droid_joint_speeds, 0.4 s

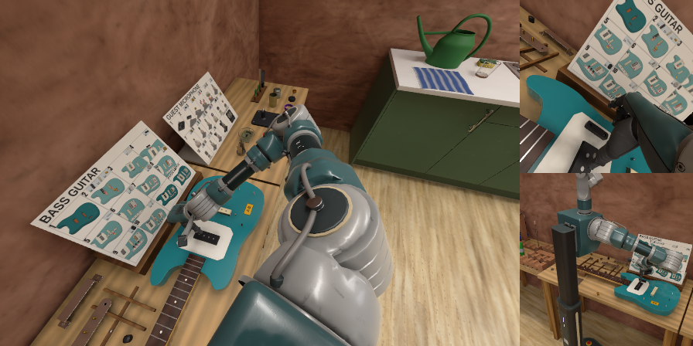R joints 56 58 -99 113 13 -42 75, 460 -142 98, 3 4 -100, 95 30 4, 69, tips 15 -10 124, 16 104 124, 6 43 78, -10 40 66, -22 39 60. Torso joints 855. Base. Head -57 53. Camera 93 -67 769, 33 -51 -80, -84 -54 0

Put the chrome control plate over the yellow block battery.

[0.01, -0.01, 0.01, 0.05, 0.01, -0.05, 0.00, 0.39, 0.000, 0.033, 0.004, -0.003, -0.020, 0.003, -0.001, 0.001, -0.003, 0.000, 0.000, 0.000, 0.000, 0.000, 0.000, 0.000, 0.000, 0.000, 0.000, 0.00, 0.00]
